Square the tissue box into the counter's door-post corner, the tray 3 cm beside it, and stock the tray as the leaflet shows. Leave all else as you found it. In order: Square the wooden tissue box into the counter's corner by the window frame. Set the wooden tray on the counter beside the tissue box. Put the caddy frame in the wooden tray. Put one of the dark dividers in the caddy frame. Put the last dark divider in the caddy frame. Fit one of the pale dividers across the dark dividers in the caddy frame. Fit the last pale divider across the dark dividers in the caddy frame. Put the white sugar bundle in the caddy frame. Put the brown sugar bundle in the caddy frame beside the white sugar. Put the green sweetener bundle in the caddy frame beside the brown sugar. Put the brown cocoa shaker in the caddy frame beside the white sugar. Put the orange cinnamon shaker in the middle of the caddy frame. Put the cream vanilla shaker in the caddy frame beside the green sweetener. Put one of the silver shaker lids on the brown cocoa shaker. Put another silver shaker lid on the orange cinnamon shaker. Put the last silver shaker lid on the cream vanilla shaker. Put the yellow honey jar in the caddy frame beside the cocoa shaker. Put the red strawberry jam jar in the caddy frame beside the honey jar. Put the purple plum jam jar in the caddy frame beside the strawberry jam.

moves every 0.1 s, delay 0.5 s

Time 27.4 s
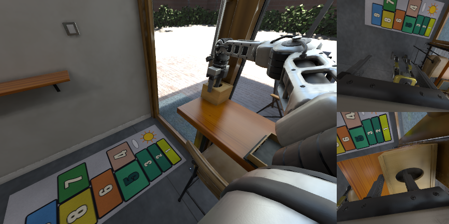C540 R558588398500600500580500560050e573526327 L386505270500600500583500556110e399480205 E466540

R467492460500494500500
R465496461499493500500
R462499462499493500500e507499495
R461500463499494501500e503496497
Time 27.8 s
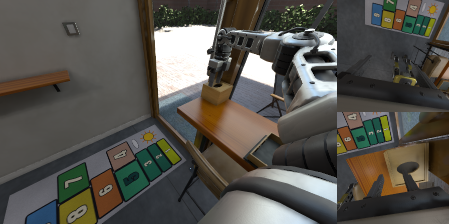C540 R557577395499600500580500560050e575522325 L386505270500600500583500556110e399480205 E466540

R461501463499494501500
R461501463499494500500
R460500464499494500500
R461501464499494500500
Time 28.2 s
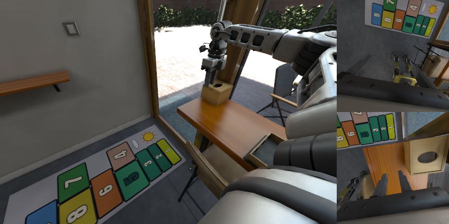C540 R544572380500600501574499567030e584522320 L386505270500600500583500556110e399480206 E466540

R461501463499494501500e485490507
R461500463500493501500e481488508
R462499464500494500500e479488509
R464500467499494500500e476488509
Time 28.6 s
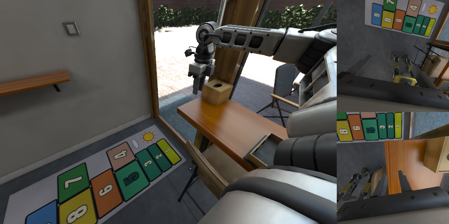C540 R529572366500600501569499573030e584520320 L385505270500600500583500556110e399480205 E466540

R472501473499495500500
R479500481500497501500
R487500488500498501500
R493500494
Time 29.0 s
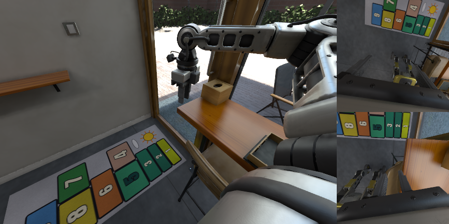C540 R510572348500600501561499580030e578516323 L386505270500600500583500556110e399480205 E466540

R497500497
hold
hold
hold
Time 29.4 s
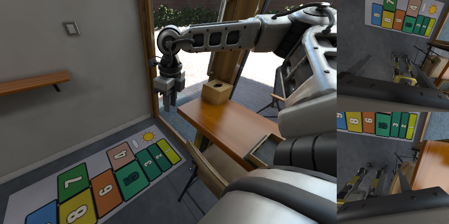C540 R499572337501600500555499583030e569512326 L385505270500600500583500556110e399480205 E466540

hold
L499499498500499500500
L497498495501497500500
L494497491503494500500
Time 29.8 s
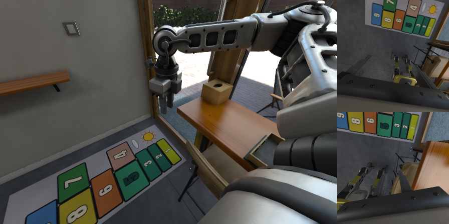C540 R496572334500600500554500584030e567512326 L386505270500600500583500556110e399480205 E466540

L491496487504492501500
R500500500 L490495484504490501500
L489495481504488500500
L487495478506486499500e499502473
L486496474507484499500e499504469
L486497472508483498500e498507466
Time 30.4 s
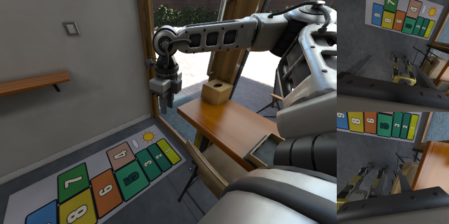C540 R496572334500600500554500584030e567512326 L384504268500600502580499560110e398480203 E466540

L487500471508482497500e497511465
L487502471509481495500e497515464
L488505471510481494500e497520463
L491509472511481492500e496525463
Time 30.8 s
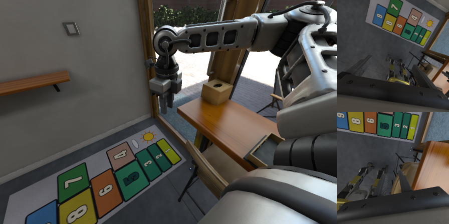C540 R496572335500600500554500584030e567512326 L380503261499600508570496571110e397481193 E466540

L493512475512481490500e495530465
L495515480512482489500e494534469
L498519486512483487500e493538473
L502521493512485485500e492542478
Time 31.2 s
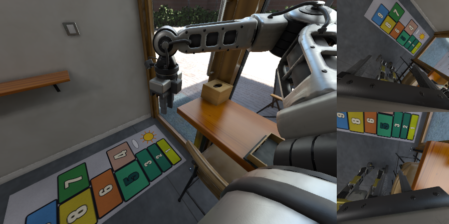C540 R496572335500600500554500584030e567512326 L374502247499598522545481587110e396486178 E466540

L505522501512488484500e490545486
L509523509512491484500e488548494
L513524518512494483500e487551501
L517523526512498483500e485550512
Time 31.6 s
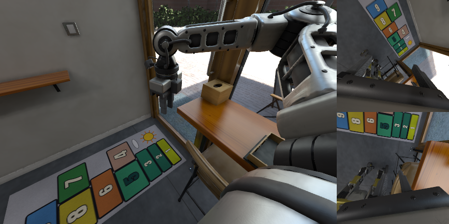C540 R496572335500600500554500584030e567512326 L370507237504592539516461591110e394499163 E466540

L520521533510501484500e484548520
L523521538507504485500e484542530
L526521543504508488500e484538540
L528524545500511490500e486531544
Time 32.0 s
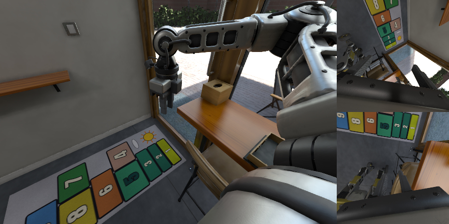C540 R496572335500600500554500584030e567512327 L372515236513582555491446584110e390519156 E466540

L528525545497512493500
L529526543495513497500
L531526540493514501500e494510550
L534525538492514503500e497503549
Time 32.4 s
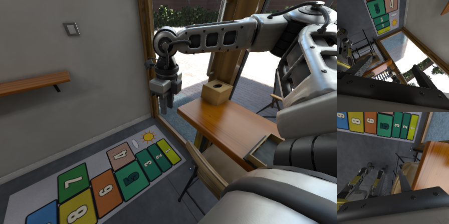C540 R496572335500600500554500584030e567512327 L379526248531567568474438574110e383540164 E466540

L535522535491514506500e499497548
L536521532491514509500e501491546
L536519528492513511500e504488546
L535517524492513512500e506485542
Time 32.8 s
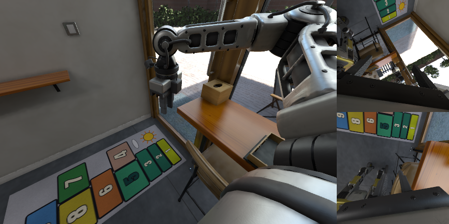C540 R496572335500600500554500584030e567512326 L392535267550563560479442579110e378550186 E466540

L533516520492512514500e508482540
L529515517493511515500e510482537
L525514515494510516500e512481535
L521512512495509516500e512479530
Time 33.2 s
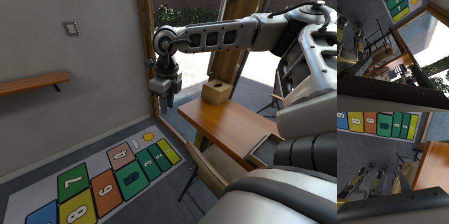C540 R496572335500600500554500584030e567512326 L408547285556575537503454589110e377549207 E466540

L518510510495508516500e512481525
L514509508496507515500e513481522
L510508507497506514500e512484519
L507507505497505513500e512486517
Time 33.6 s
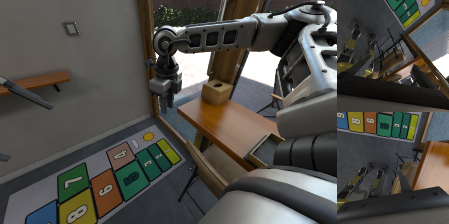C540 R496572335500600500554500584030e567512326 L423554294544588517528468591110e381542225 E466540

L506505504498504511500e511485514
L504503504498503510500e508488509
L502502503499502508500e508490509
L501502502499501506500
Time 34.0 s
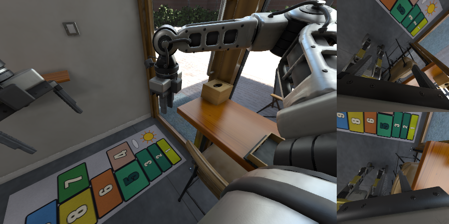C540 R496572335500600500554500584030e567512326 L431559299523597506545484588110e386534237 E466540

L501501501500501503500
L501500500500501501500
hold
hold
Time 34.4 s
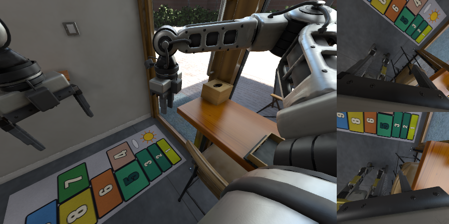C540 R496572334500600500554500584030e567511326 L433561301508600501552495585110e391527243 E466540

hold
B498500500
B492500501
L500500500 B485500501
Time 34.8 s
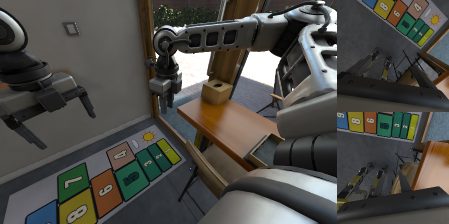C540 R496572335500600500554500584030e567512326 L434562301500600500554500584110e393526245 E466540

B478500502
B471500503
B464500503
B457500504
B452500504
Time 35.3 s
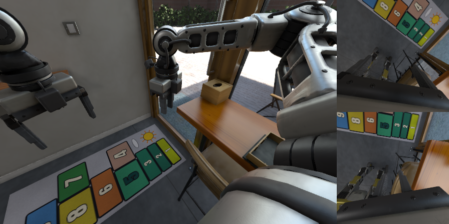C540 R496572334500600500554500584030e567512326 L434562301500600500554500584110e393526244 E466540

B447500505
B442499505
B438499506
B434500506
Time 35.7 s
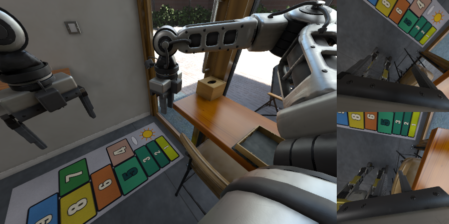C540 R496572334500600500554500584030e566512328 L434562301500600500554500584110e392526247 E466540

B431500506
B429500506
B429499506
B428499506
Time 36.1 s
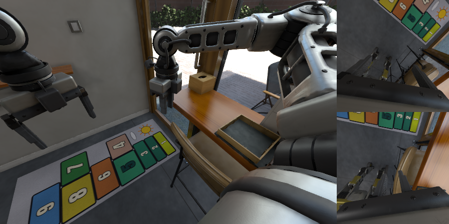C540 R496572334500600500554500584030e566512329 L434562301500600500554500584110e391526248 E466540

B428500507
B429500507
B431500506
B433499506
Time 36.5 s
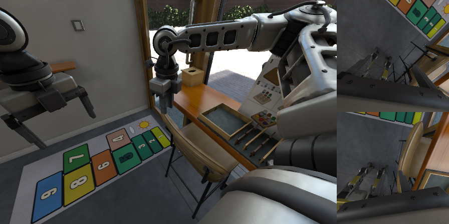C540 R496572335500600500554500584030e567512326 L434562301500600500554500584110e393526245 E466540

B436499506
B440500505
B445500505
B450500505
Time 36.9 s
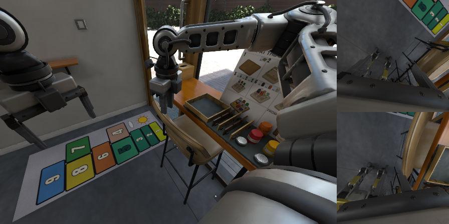C540 R496572335500600500554500584030e567512327 L434562301500600500554500584110e393526245 E466540

B456500504
B462500503
B468500503
B475500502
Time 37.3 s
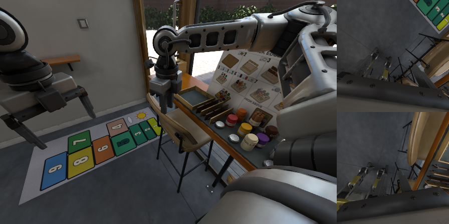C540 R496572335500600500554500584030e565512329 L434562301500600500554500584110e391526248 E466540

B482500501
B490500501
hold
hold
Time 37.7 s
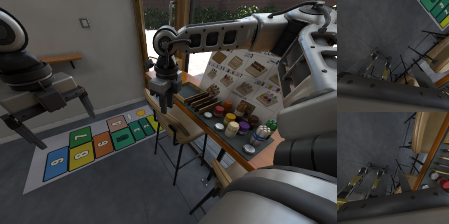C540 R496572335500600500554500584030e566512328 L434562301500600500554500584110e392526247 E466540

hold
hold
hold
hold
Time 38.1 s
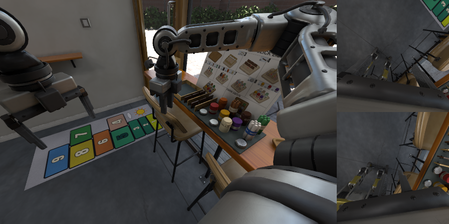C540 R495572335500600500554500584030e567512327 L434562301500600500554500584110e392526245 E466540

hold
B500500499
B500500495
B501500487
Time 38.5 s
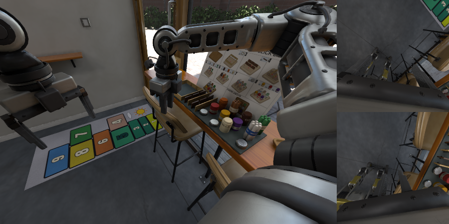C540 R496572335500600500554500584030e567512326 L434562301500600500554500584110e393526245 E466540

B501500478
B502500470
R501500500 B502500463
R501500500 B503500456
L501500501 B503500449
B503500442
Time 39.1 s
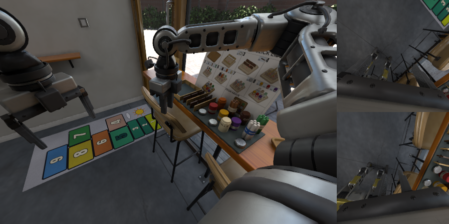C540 R496572335500600500554500584030e567512327 L434562301500600500554500584110e393526245 E466540

R501500500 B504500436
B504500431
B504499427
B504499424
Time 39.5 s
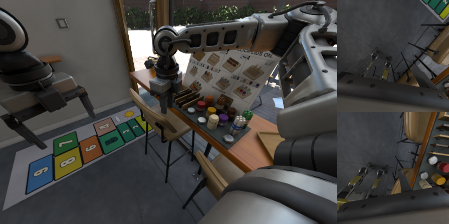C540 R496572335500600500554500584030e569512325 L434562301500600500554500584110e393526247 E466540

B505500421
B505500419
L500500500 B505500417
B505499417
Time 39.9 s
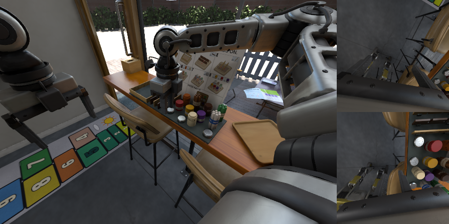C540 R496572335500600500554500584030e570512325 L434562302500600500554500584110e394526248 E466540

R501500500 B505499417
B504500419
B504500421
B504500424
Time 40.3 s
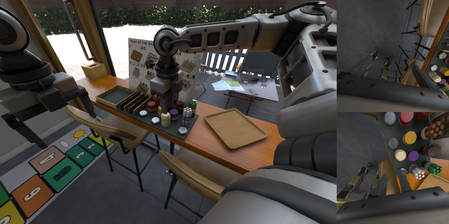C540 R496572335500600500554500584030e571512324 L434562302500600500554500584110e394526249 E466540

B504500427
B504500432
B504499437
R499500500 B504499443
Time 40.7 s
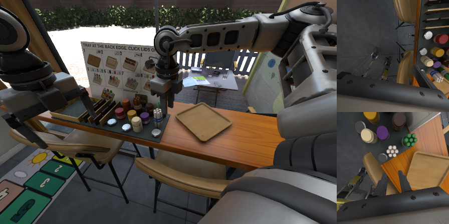C540 R496572334500600500554500584030e568512326 L434562302500600500554500584110e393526245 E466540

B503500449
B502500456
L499500499 B502500463
B502500471
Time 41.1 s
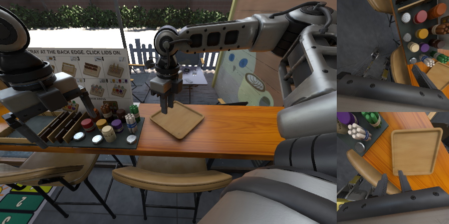C540 R496572334500600500554500584030e568512326 L434562302500600500554500584110e393526245 E466540

R499500500 L499500500 B501500479
L499500499 B501500488
hold
R499500500
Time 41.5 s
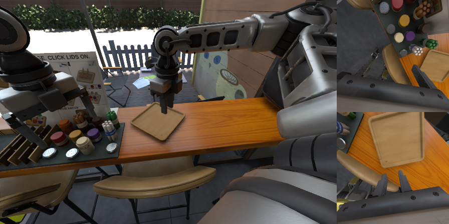C540 R496572335500600500554500584030e568512326 L434562302500600500554500584110e393526245 E466540

hold
L500500500
hold
hold
